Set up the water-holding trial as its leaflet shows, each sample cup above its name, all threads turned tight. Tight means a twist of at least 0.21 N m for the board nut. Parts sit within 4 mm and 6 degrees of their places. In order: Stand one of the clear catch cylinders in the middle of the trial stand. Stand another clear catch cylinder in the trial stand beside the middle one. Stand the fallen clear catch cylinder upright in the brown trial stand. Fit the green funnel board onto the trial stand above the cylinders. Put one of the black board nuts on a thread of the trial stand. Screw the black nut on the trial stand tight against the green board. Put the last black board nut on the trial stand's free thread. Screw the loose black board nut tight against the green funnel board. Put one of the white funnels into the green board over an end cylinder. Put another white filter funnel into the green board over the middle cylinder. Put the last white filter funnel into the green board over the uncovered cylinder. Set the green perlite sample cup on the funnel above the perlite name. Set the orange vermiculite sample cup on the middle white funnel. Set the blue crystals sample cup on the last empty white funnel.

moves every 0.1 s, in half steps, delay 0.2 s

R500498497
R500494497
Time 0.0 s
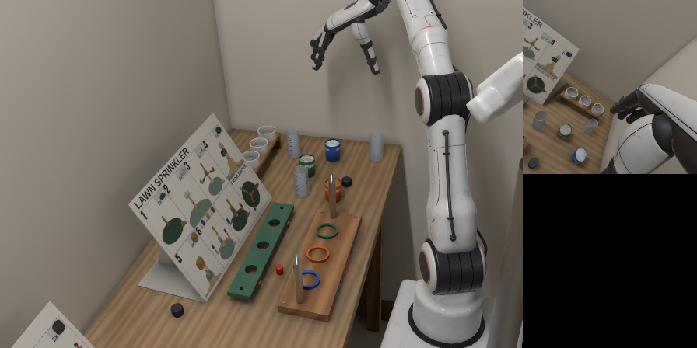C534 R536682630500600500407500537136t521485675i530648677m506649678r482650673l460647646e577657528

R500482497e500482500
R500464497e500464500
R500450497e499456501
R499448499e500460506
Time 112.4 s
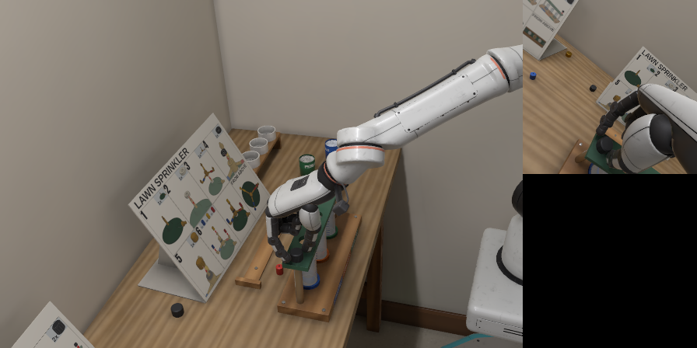C534 R497720490500600500404500528001t502550676i540581678m510563599r486559588l469557579e627628510

hold
Rt512508499i495493497
Rt512509497i494492496
Rt513509497i493492496
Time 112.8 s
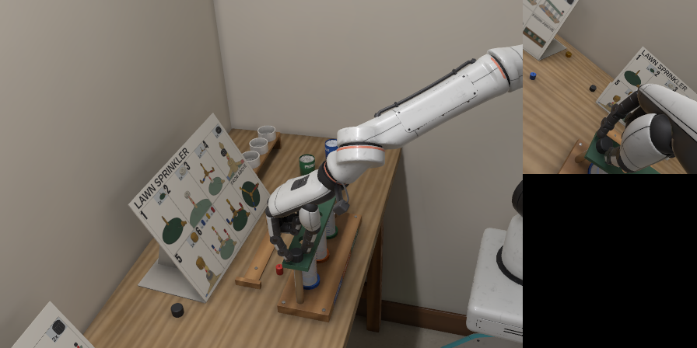C534 R497720490500600500404500528001t506549677i536580678m510563599r486559588l469557579e627628510

Rt514510497i493491496
Rt514511496i494490496
Rt512513496i494489496
Rt511514496
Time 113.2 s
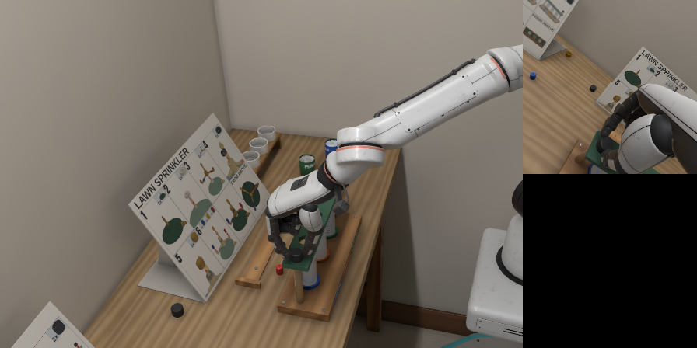C534 R497720490500600500404500528008t515545677i528586679m510563599r486559588l469557579e627628510

Rt504500499i496501499
Rt502498499i498503499
Rt501496500i499504500
Rt498497500i502503500
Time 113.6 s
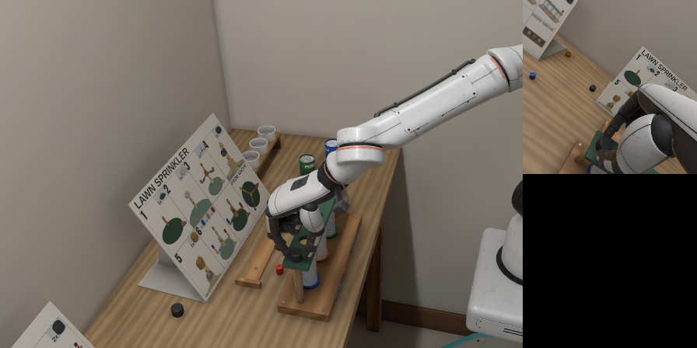C534 R497720490500600500404500528011t521543676i522588678m510563599r486559588l469557579e627628511

Rt491499500i509500500
Rt485504500i515496500
Rt484508500i515492500
Rt490509500i509492500
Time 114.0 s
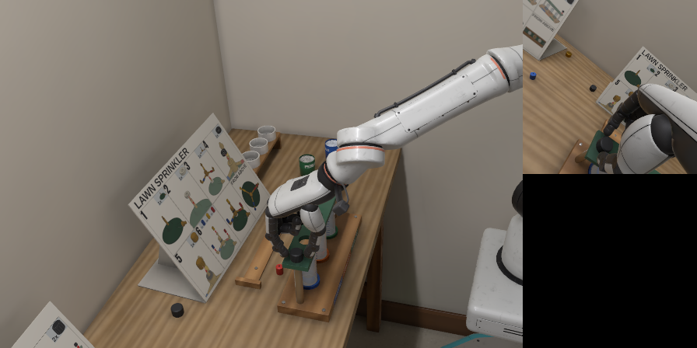C534 R497720490500600500404500528014t512541676i532590678m510563599r486559588l469557579e627628510

Rt500510500i501491499
Rt508512499i495488497
Rt510513498i493487496
Rt511508499i494492497
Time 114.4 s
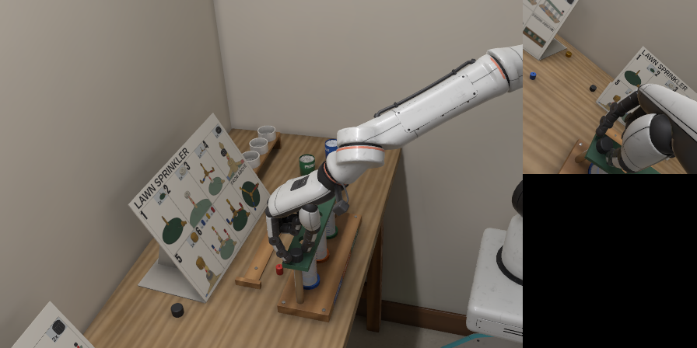C534 R497720490500600500404500528000t504551677i539579677m510563599r486559588l469557579e627628510

Rt512507499
Rt513508498i495493497
Rt513509497i494492496
Rt513510497i493492496
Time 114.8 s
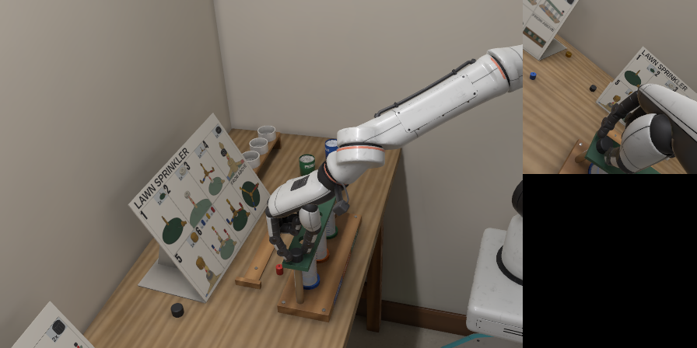C534 R497720490500600500404500528002t508548677i536581678m510563599r486559588l469557579e627628510

Rt513511497i493491496
Rt513512496i494489496
Ri495488496
Rt509514495
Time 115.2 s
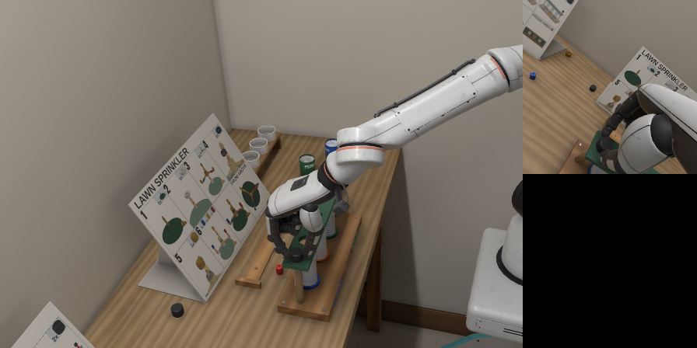C534 R497720490500600500404500528008t515545677i528586678m510563599r486559588l469557579e627628510

R503498500t502499499i497502499
Rt500496500i499505500
Rt499496500i500505500
Rt494498500i506502500
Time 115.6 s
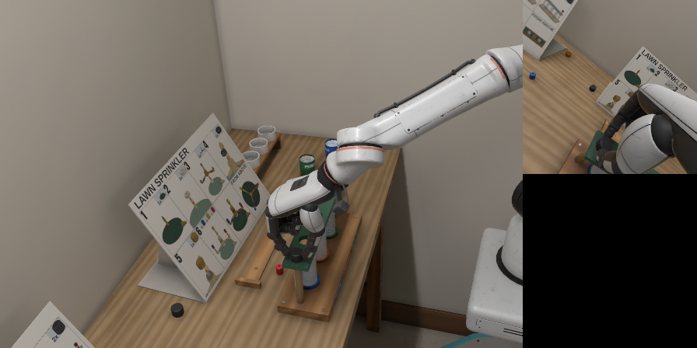C534 R497720490500600500404500528012t521543676i522589678m510563599r486559588l469557579e627628510

Rt487502500i512498500
Rt484507500i516493500
Rt487509500i513492500
Rt496510499i505491499
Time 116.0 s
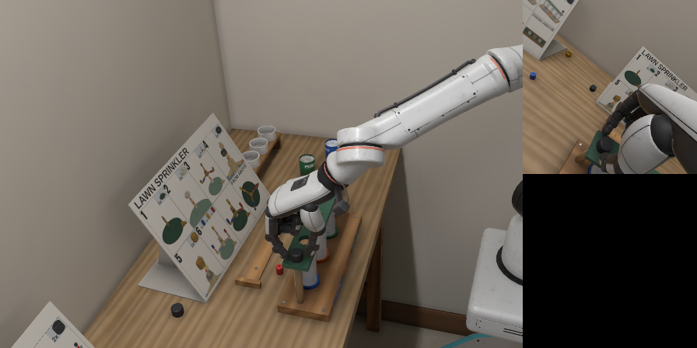C534 R497720490500600500404500528012t508543676i535589678m510563599r486559588l469557579e627628510

Rt505511499i497489498
Rt510512499i493487497
Rt512508500i494491498
Ri495492497
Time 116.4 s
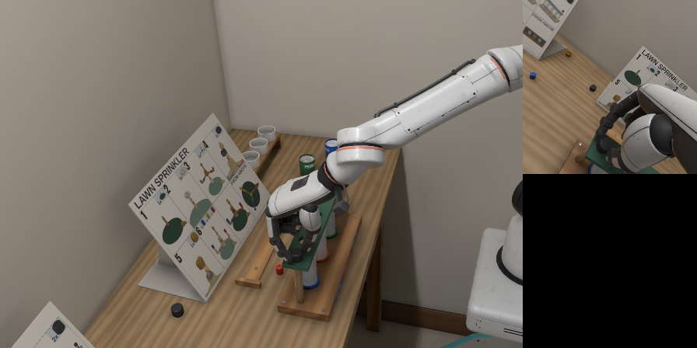C534 R497720490500600500404500528000t504551676i538579678m510563599r486559588l469557579e627628510

Rt512508498i495493496
Rt512509497i494492496
R501500501t513509497i493492496
Rt514510497i493491496
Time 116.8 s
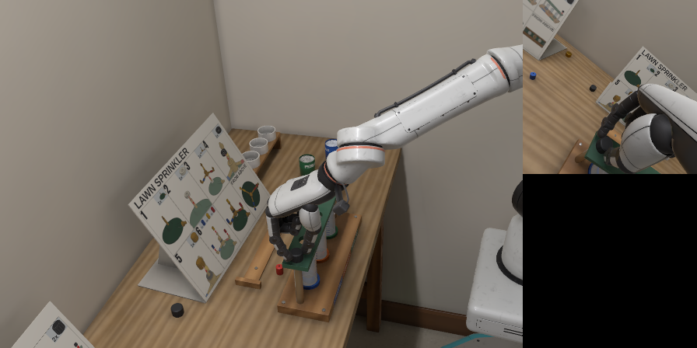C534 R497720490500600500404500528003t508548676i535582678m510563599r486559588l469557579e627628510

Rt513512496i493490496
Rt512513496i494489496
Rt510514496
Rt503500500i497501500
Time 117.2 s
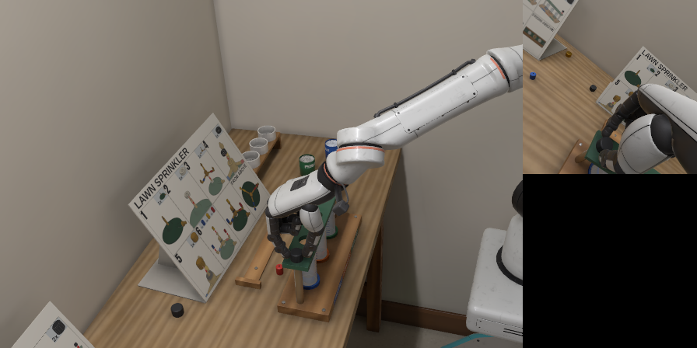C534 R497720490500600500404500528009t517544677i526586678m510563599r486559588l469557579e627628510

Rt501497500i499503500
Rt500495499i499504499
Rt497497499i503503499
Rt490500500i510500500
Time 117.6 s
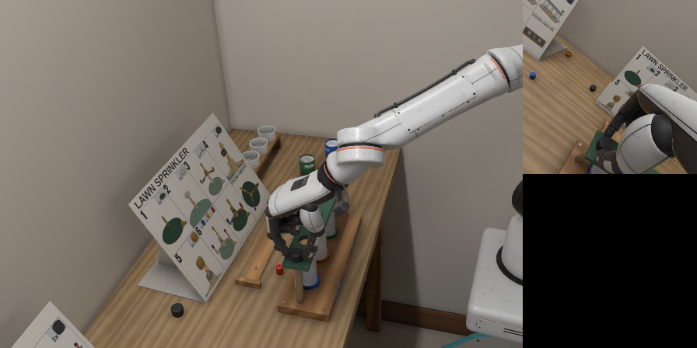C534 R497720490500600500404500528014t521541676i522590678m510563599r486559588l469557579e627628510

Rt484506500i515495500
Rt484509500i514492500
Rt492509500i508492500
Rt502510500i500490499
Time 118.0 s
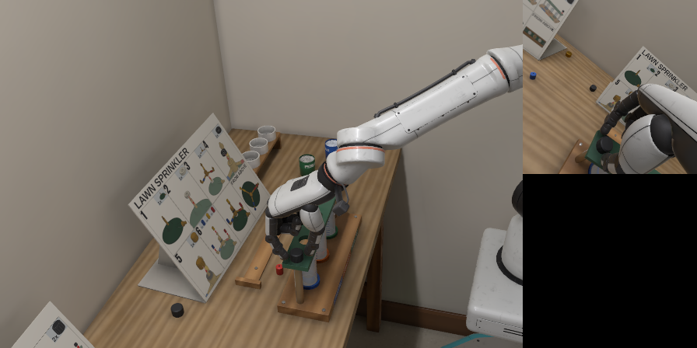C534 R497720490500600500404500528008t504545676i538586678m510563599r486559588l469557579e627628510

Rt509512499i494487497
Rt510512498i493487496
Rt512508499i495492497
Ri495493497
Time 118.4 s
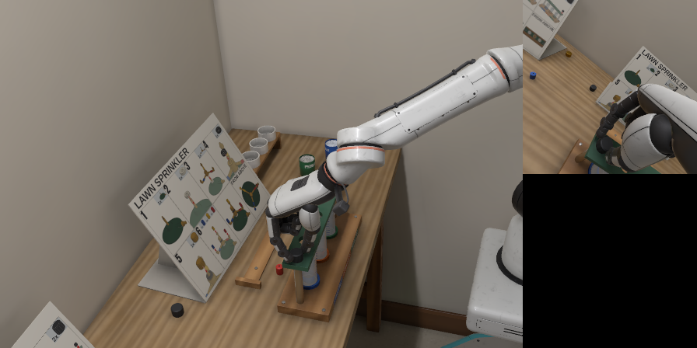C534 R497720490500600500404500528000t504551676i538579678m510563599r486559588l469557579e627628510

Rt513508498i494493496
Rt513509497i493492496
Rt513510496i493491496
Rt513511496i493490496
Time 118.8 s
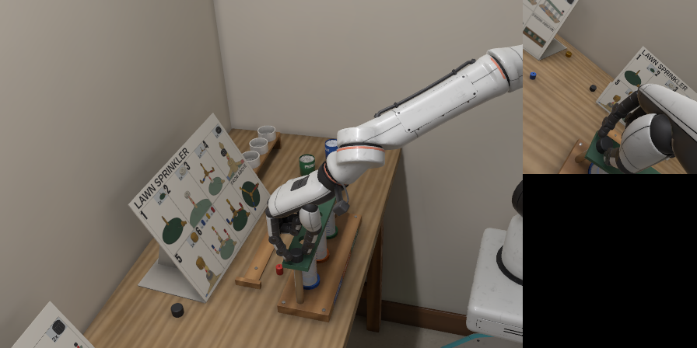C534 R497720490500600500404500528005t510547677i533583678m510563599r486559588l469557579e627628510

Rt512513496i494489496
Rt511514496i496488496
hold
Rt502498500i498502500
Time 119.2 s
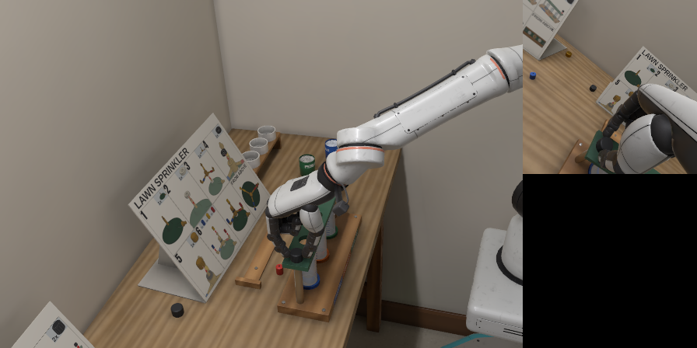C534 R497720490500600500404500528010t519544677i524587678m510563599r486559588l469557579e627628510

Rt500495500i499505500
Rt499496500i501504500
Rt493498500i507501500
Rt486503500i514497500
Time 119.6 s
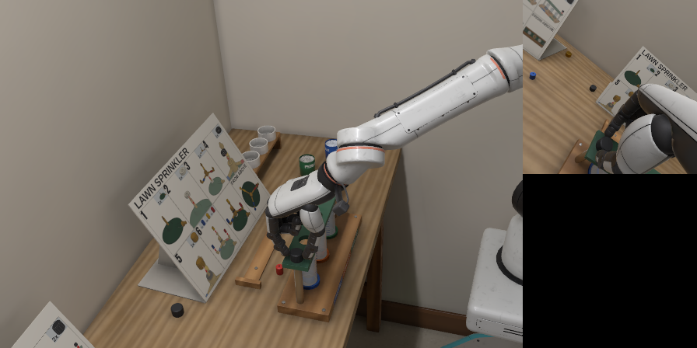C534 R497720490500600500404500528015t521541677i522590678m510563599r486559588l469557579e627628510

Rt483508499i515493499
Rt488510499i510492499
Rt498510499i503491499
Rt506511499i496489498
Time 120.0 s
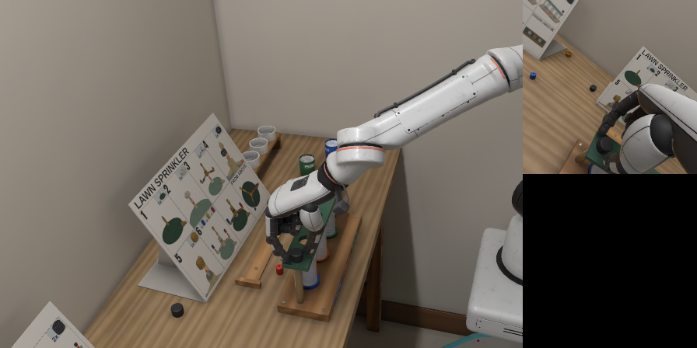C534 R497720490500600500404500528006t503547676i540585678m510563599r486559588l469557579e627628510

Rt510512499i493487497
Rt512508500i495492498
Rt512508499i495492497
Rt512508499i495492497
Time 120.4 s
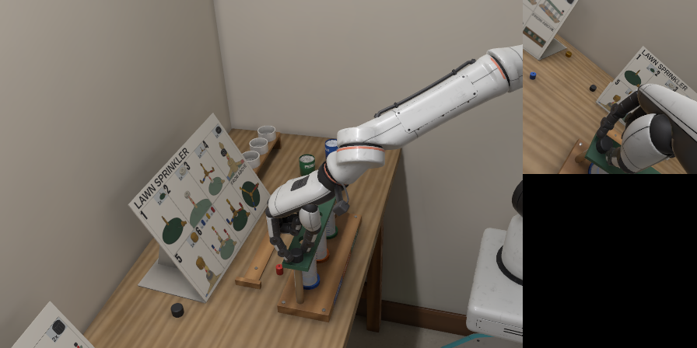C534 R497720490500600500404500528000t504551676i537579678m510563599r486559588l469557579e627628510

Rt513509498i494492496
Rt513509497i493492496
Rt514510496i493491495
Rt513512496i493490496
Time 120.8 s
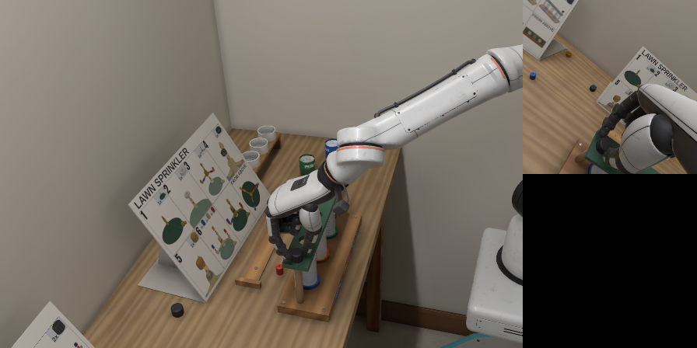C534 R497720490500600500404500528005t511547677i532584678m510563599r486559588l469557579e627628510

Rt512513496i495488496
Rt510514496i497487496
Rt503499500i498501500
Rt501496500i499504500
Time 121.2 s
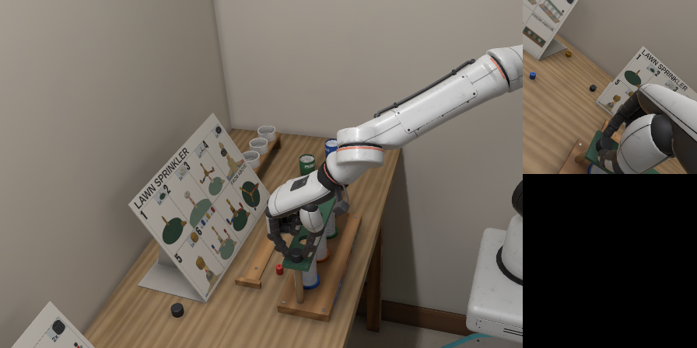C534 R497720490500600500404500528010t521544677i523587678m510563599r486559588l469557579e627628510

Rt500496499i500504499
Rt495497499i504502499
Rt488501500i511499500
Rt483506500i515494500
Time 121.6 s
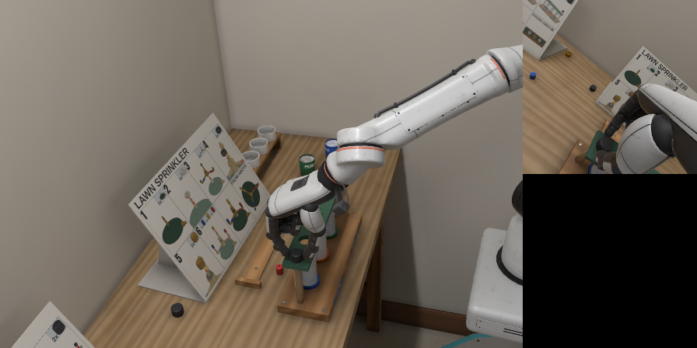C534 R497720490500600500404500528016t520540676i524591678m510563599r486559588l469557579e627628510

Rt485509500i514492500
Rt494509500i506492500
Rt504511499i498490498
Rt510513499i493487497
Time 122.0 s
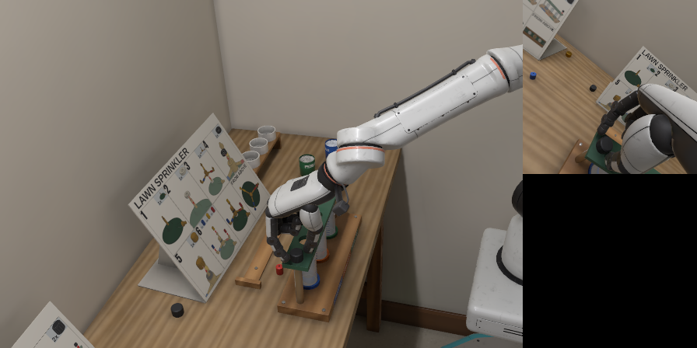C534 R497720490500600500404500528004t502548676i541583678m510563599r486559588l469557579e627628510

Rt512509499
Ri495492497
R501500501t512508499i495492497
Rt512508498i494492496
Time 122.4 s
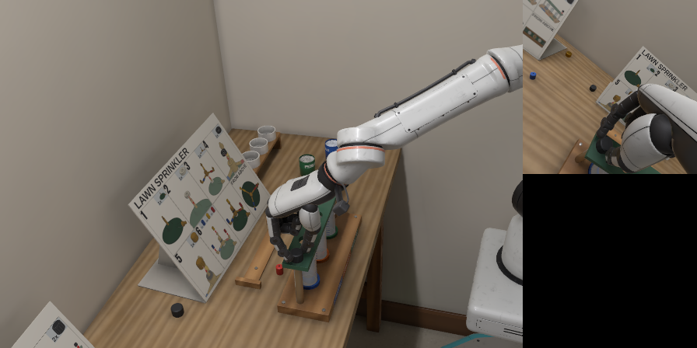C534 R497720490500600500404500528000t506550676i537580678m510563599r486559588l469557579e627628510

Rt513509497i493492496
Rt514510497i493491496
Rt513511496i493490496
Rt512513496i494489496
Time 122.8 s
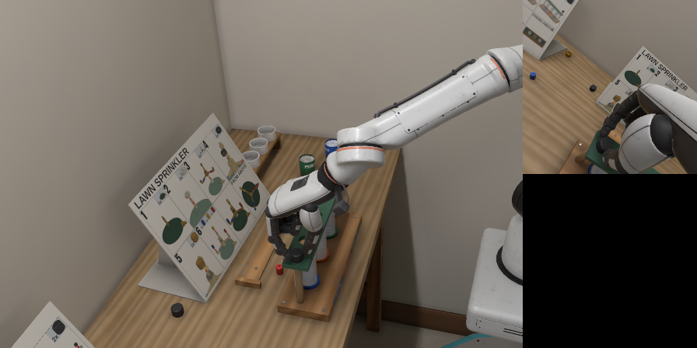C534 R497720490500600500404500528006t511546677i531584678m510563599r486559588l469557579e627628510

Rt511514496
Rt504500500i497501500
Rt502498500i499503500
Rt500495499i499504499
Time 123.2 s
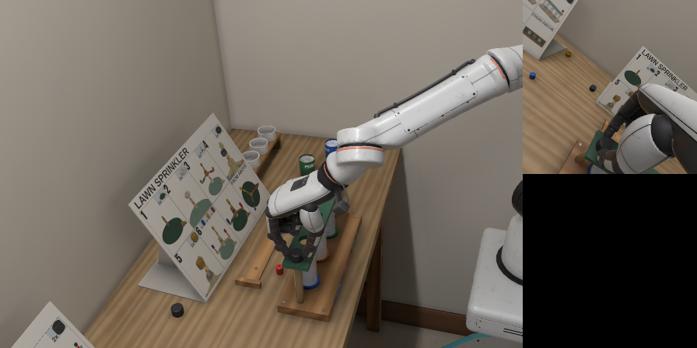C534 R497720490500600500404500528010t521544677i523587678m510563599r486559588l469557579e627628510

Rt498497499i502503499
Rt491499500i508500500
Rt485504500i515496500
Rt484508500i516492500
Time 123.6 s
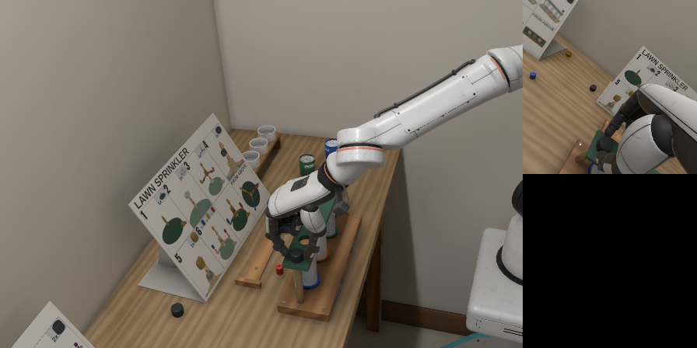C534 R497720490500600500404500528016t520540676i524591678m510563599r486559588l469557579e627628510

Rt490509500i509492500
Rt500510500i501491499
Rt508512499i495488497
Rt510513498i493487496
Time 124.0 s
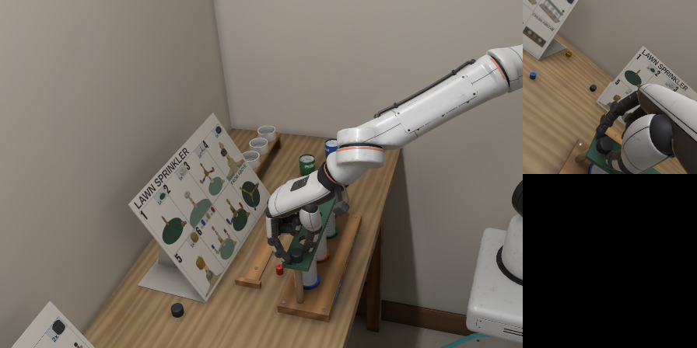C534 R497720490500600500404500528001t503550676i540581678m510563599r486559588l469557579e627628510

Rt511508499i494492498
Rt512507499
Rt513508499i495492497
Rt513509498i494492496
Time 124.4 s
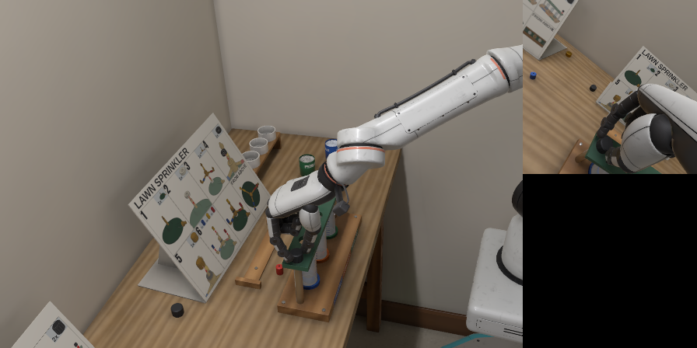C534 R497720490500600500404500528000t505550677i537580678m510563599r486559588l469557579e627628510

Rt513510497i493492496
Rt513511496i493491496
Rt513512496i494489496
Rt511513496i495488496
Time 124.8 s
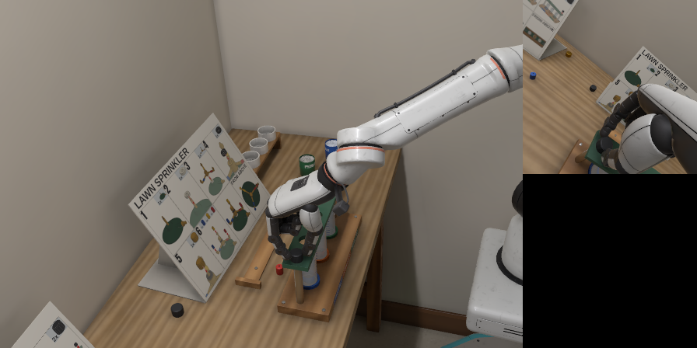C534 R497720490500600500404500528007t513546677i531585679m510563599r486559588l469557579e627628510

Rt509514496
Rt502499499i497502499
Rt501496499i499505499
Rt499495500
